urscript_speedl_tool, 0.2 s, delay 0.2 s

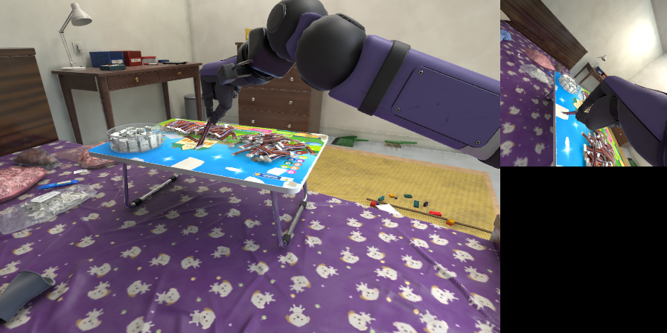R -70 126 532, -23 91 35, -63 -41 66, 0, tips 15 43 123, 17 53 120, 6 33 71, -8 29 64, -17 31 56. Base. Camera 494, 0 40 92, 100 1 0

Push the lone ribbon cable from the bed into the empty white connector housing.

speedl(in_tool([-0.087, 0.122, 0.107, -0.30, 0.00, 0.16]), a=5)
rq_move(255)
set_thumb([0.000, 0.000, 0.000])
set_index([0.000, 0.000, 0.000])
set_middle([0.000, 0.000, 0.000])
set_ring([0.000, 0.000, 0.000])
set_little([0.000, 0.000, 0.000])
set_base([0.000, 0.000, 0.00])
